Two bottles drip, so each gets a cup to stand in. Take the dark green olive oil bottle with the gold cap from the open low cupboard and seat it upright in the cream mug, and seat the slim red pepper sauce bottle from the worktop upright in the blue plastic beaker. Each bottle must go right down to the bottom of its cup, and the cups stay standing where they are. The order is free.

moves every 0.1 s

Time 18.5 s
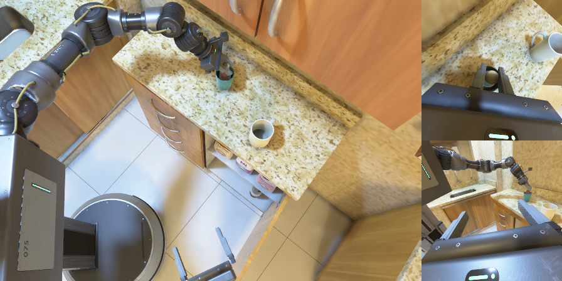C571 R489734267461508592591490540110e463737164 L518776415565576491487500401025e411722423

L499503499
hold
hold
hold
L500502500500500501530
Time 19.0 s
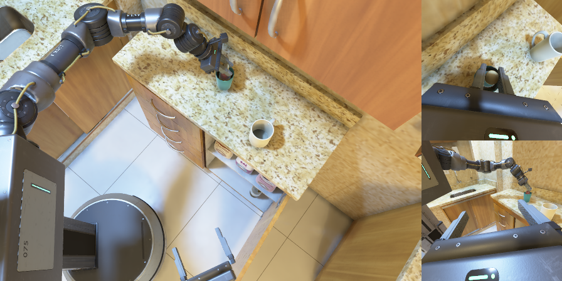C571 R488733267461508592591490540110e463737164 L518776415565576492487500401025e411722423

hold
hold
hold
hold
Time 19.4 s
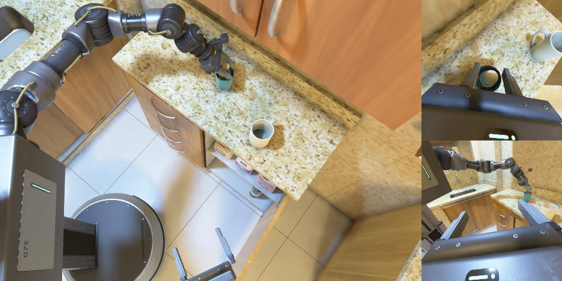C571 R489734267461508592591490540110e463737164 L518777415564576492487500401055e411723423

hold
R495499499500501500500 L498495500
R486499499499502499500 L495487500
R473498498498504499500 L491473500
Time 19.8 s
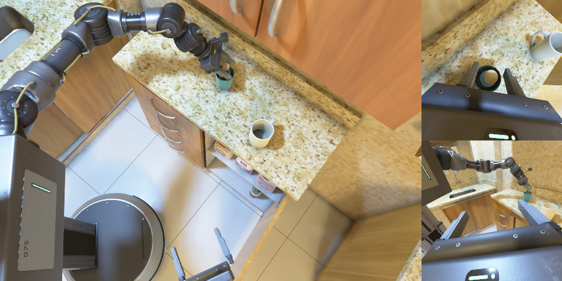C571 R487733267462509592592490539110e462738163 L517775415564576492487500401055e411722424

R460498496496506499500 L487459499500501500500
R457497495496507499500 L490457488500503502500
R463497496497506499500 L499468470500506504500
R477498498499504499500 L510485452500507505500
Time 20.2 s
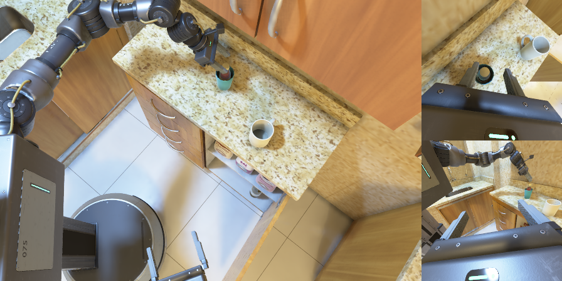C571 R471732265470514594594490531110e452744154 L513760410563577489483500401055e411716425

R492500499 L517499444501506504500
L518505441501503503525
L517507442500499501500
L514508443499496500500
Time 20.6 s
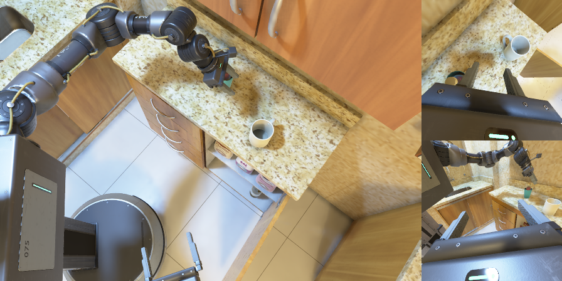C571 R470732265472514595595490530110e450744153 L519761391559580487478500402055e424718418

L513510443499493498500
L514512443500490497500
L514513444500487495500
L514516444500486494500
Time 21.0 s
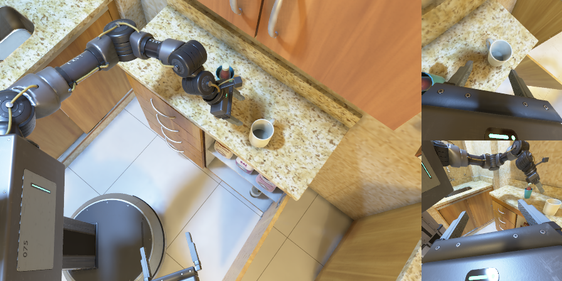C571 R469732265472514595595490530110e450744153 L525765366563577495491500400080e436724408

L512517445500484493500
L510520447500483493500
L508522449501483492500
L507527451501482492500
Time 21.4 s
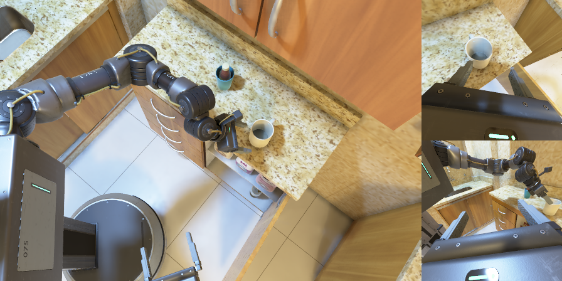C571 R469732265472514595595490530110e451744153 L530773345570571510514500401080e448732391

L505531454502482492500
L501536458502482492500
L498540465503483492500
R499500500 L495538474503485492500
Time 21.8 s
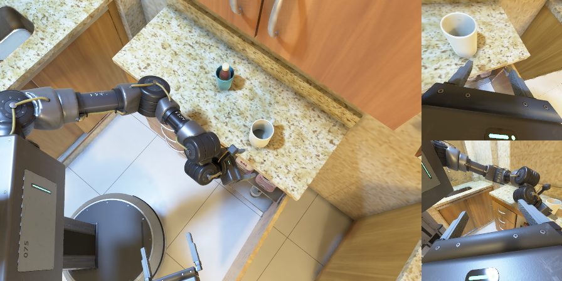C571 R469732265472514595595490530110e451744153 L531786329572563528537500407080e454743370

L495530484503489494500
L496519492502493496500
hold
L499503500
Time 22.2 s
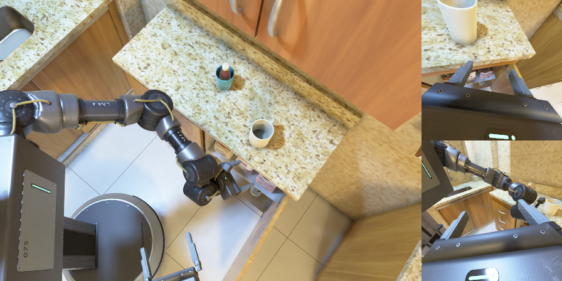C571 R469732265472514595595490530110e450744153 L529795324572557538547500412080e455746362

hold
hold
hold
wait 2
L501500500
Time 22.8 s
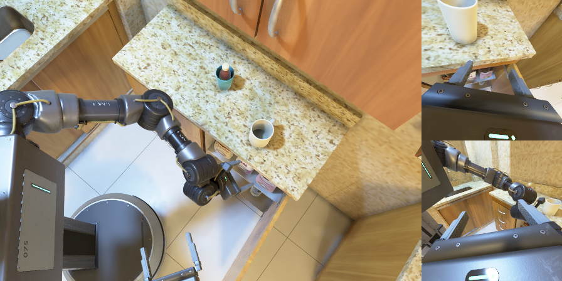C571 R469732265472514595595490530110e450744153 L529795324572558538547500412080e455745362

hold
hold
hold
hold
R500501500 L499502500
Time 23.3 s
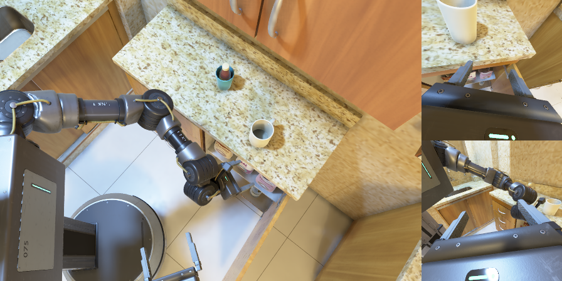C571 R469732265472514595595490530110e450744153 L530795324572558538547500412080e455745362

R500505500e501506501 L499506500e500506498
R500510500e501511501 L500510500e500511498
R500514500e501516501 L501513499e500516498
R500516500e500517500 L501517500e500518499
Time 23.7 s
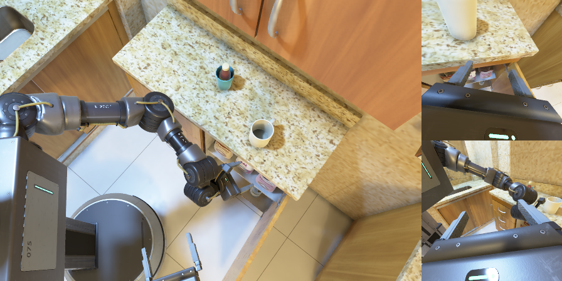C571 R469736265472514595595490530110e450748153 L529799324572558538547500412080e456749362

R499521500e500521500 L500521500e500522499
R499524500e500524500 L499524501e499525500
R500528500e499526501 L500527500e500525500
R500531500e498527501 L500531500e501523499
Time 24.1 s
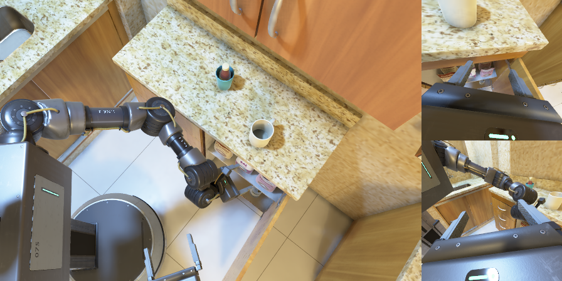C571 R469746265471514595595490530110e450757153 L529810324572558538547500412080e456758362

R500530500e499526501 L500530500e501523499
R500527500e500526500 L500528500e500524499
R500524500e501524501 L500525500e499526500
R500523501e501524501 L500523501e499525500
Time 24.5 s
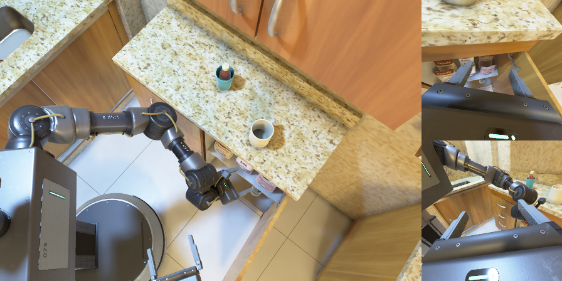C571 R469757265471514595595490530110e450768153 L530820324572558538547500412080e456767362

R500523501e501524501 L499523501e499525500
R500524500e500524500 L499524500e500525499
R500525500e500524500 L500525500e500525499
R499525500e500525500 L500525500e500525499
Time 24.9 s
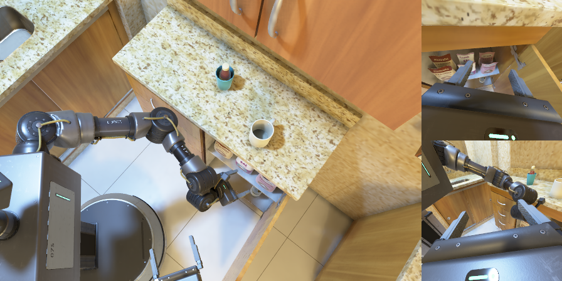C571 R469767265471514595595490530110e450777153 L529830324572558538547500412080e456776362

R499525500e500526500 L500526500e499526500
R500525500e500525500 L500525500e499526500
R500526500e500525500 L500526500e499526499
R500526500e500526500 L500526500e500525499
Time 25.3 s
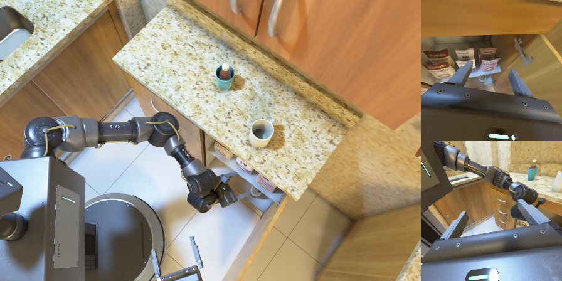C571 R469776265472514595595490530110e450787153 L529839324572558538547500412080e456786362

R500526500e500526501 L500526500e500525499
R500524500e500525501 L500524500e499526500
R500523500e500524500 L500523500e499525500
R499524500e500524500 L499524500e500525499
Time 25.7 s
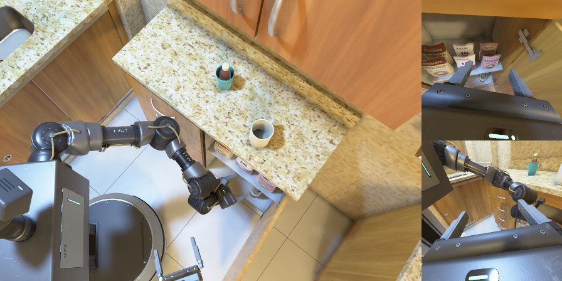C571 R469786265472514595595490530110e450797153 L529850324572558538547500412080e456796362

R499525500e500525500 L499525500e500525499
R500526500e500525500 L500525500e500525499
R500524500e500524500 L500524500e499526500
R500525500e500525501 L500525500e499525500
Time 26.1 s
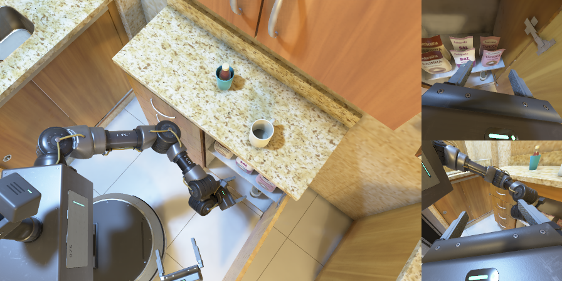C571 R469795265471514595595490530110e450807153 L529859324572558538547500412080e456806362

R500524500e500524501 L500524500e500524500
R500524500e500524501 L500524501e500524499
R500524500e501524500 L500524500e500525499
R500525500e500525500 L500525500e500526500
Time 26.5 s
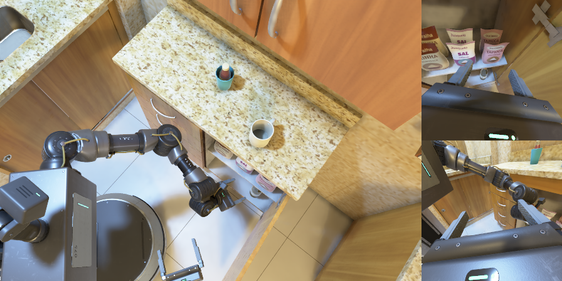C571 R469805265472514595595490530110e450816153 L529868324572558538547500412080e456816362

R500525500e500525500 L500525500e499526500
R500523500e501524500 L500524500e499526500
R500520500e502523501 L500520500e499527500
R500517500e502520501 L500516500e499524499
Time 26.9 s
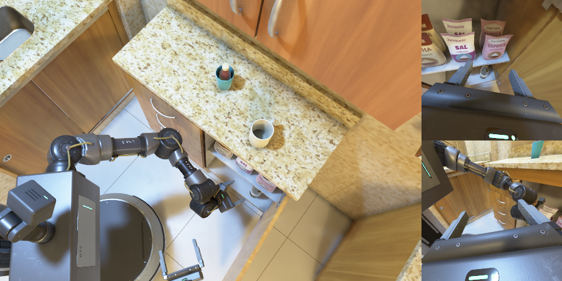C571 R469814265472514595595490530110e450826153 L529877324572558538547500412080e456826362

R499513500e501515501 L500512500e499517499
R499508500e500508500 L500508500e500509499
Le499504501
R500502500
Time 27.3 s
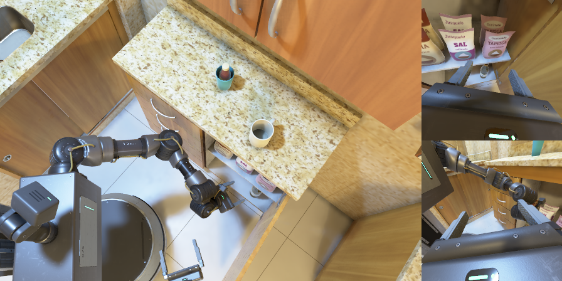C571 R469817265472514595595490530110e451830153 L530881324572558538547500412080e456831362

hold
hold
L500501500
hold
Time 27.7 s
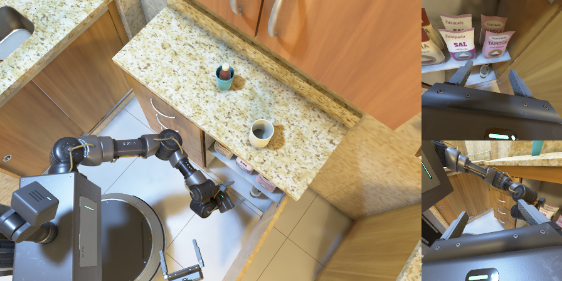C571 R469818265472514595595490530110e450830153 L529881324572558538547500412080e455831362

hold
R500503500 L500503500
R500507500e500507501 L500507500e500507498
R500511500e501512501 L500511500e500513498
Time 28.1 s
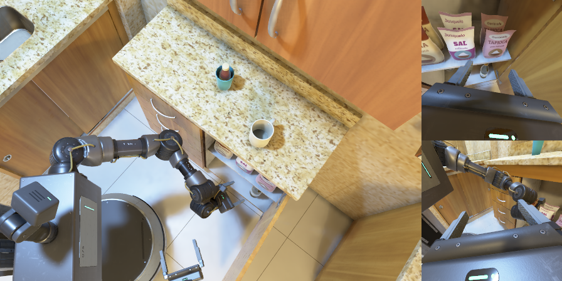C571 R469819265472514595595490530110e450831153 L530882324572558538547500412080e456831362

R500515500e501517501 L500515500e499518499
R500518500e500518501 L500518500e499519500
R499522501e500522501 L499522500e500521500
R500525500e500524500 L499526500e500523499
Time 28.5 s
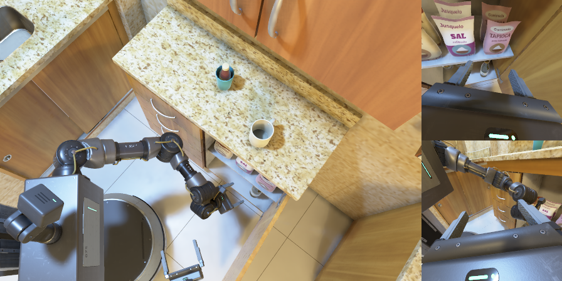C571 R469826265472514595595490530110e450838153 L529889324572558538547500412080e456839362

R500529500e499526500 L500529500e501523499
R500529500e499526500 L500529500e501523499
R500528500e499526500 L500527500e500524500
R500524500e500524500 L500525500e499525500
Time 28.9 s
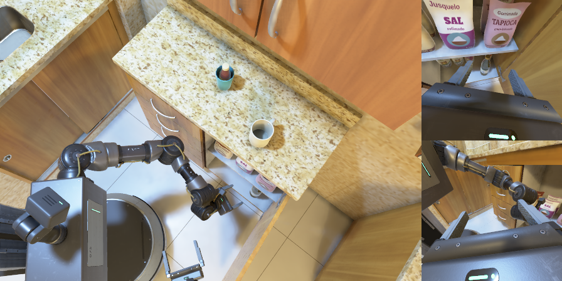C571 R469838265471514595595490530110e450849153 L529901324572557538547500412080e456848362

R500524500e500524500 L500525501e500524500
R499525500e500525500 L500525501e500525499
R500525500e500525501 L500524500e500525499
R500524500e500524501 L500524500e499525499
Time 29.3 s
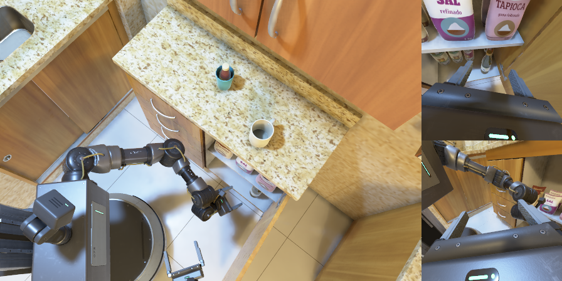C571 R469848265472514595595490530110e450858153 L529911324572558538547500412080e456857362

R500524500e500524501 L500525500e500525499
R500524500e500524500 L500524500e499525500
R500524500e500524500 L500524500e499525500
R500525500e500524500 L500525500e500525500
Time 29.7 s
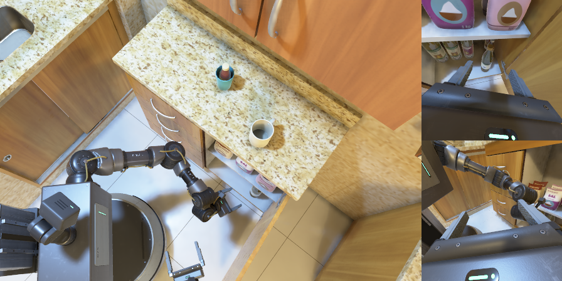C571 R469856265472514595595490530110e450868153 L529919324572558538547500412080e456867362

R500526500e500525500 L500526500e500525499
R500524500e501525501 L500524500e500525499
R500524500e501525501 L499524500e499526499
R499524500e500525501 L500524500e499526500
